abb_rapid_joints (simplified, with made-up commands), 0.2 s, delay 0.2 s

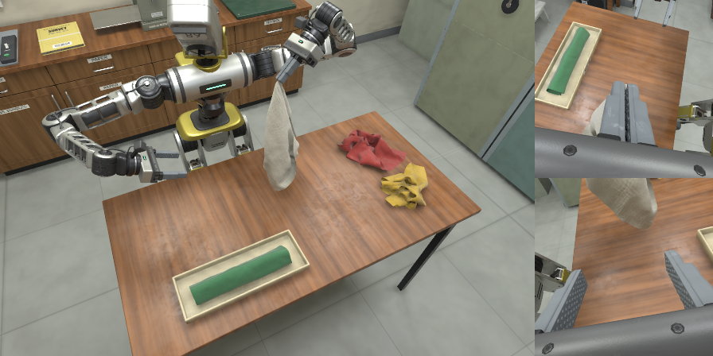R joints 65 83 -59 111 -30 69 -71, 365 -216 1082, 0 91 -42, 100 -1 0, 79. L joints 124 57 -75 101 -42 79 -25, 367 128 1298, 17 -76 -63, -99 -13 -11, 2. Torso joints 392. Base. Camera 1115 -266 1845, -59 28 -76, 42 91 1
T_ROB_R: MoveAbsJ [65.3,83.4,-58.5,111.1,-30.5,69.2,-70.5], v10, fine, tool0;
T_ROB_R: g_MoveTo 79.0;
T_ROB_L: MoveAbsJ [123.8,57.5,-75.0,100.6,-42.3,78.5,-24.9], v10, fine, tool0;
T_ROB_L: g_MoveTo 1.6;
Set_torso [392.0];
Set_base [0.0,0.0,0.0];

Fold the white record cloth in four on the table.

T_ROB_L: MoveAbsJ [123.8,57.5,-75.0,100.6,-42.3,78.5,-25.0], v10, fine, tool0;
T_ROB_L: g_MoveTo 0.0;
Set_base [0.1,0.0,0.0];
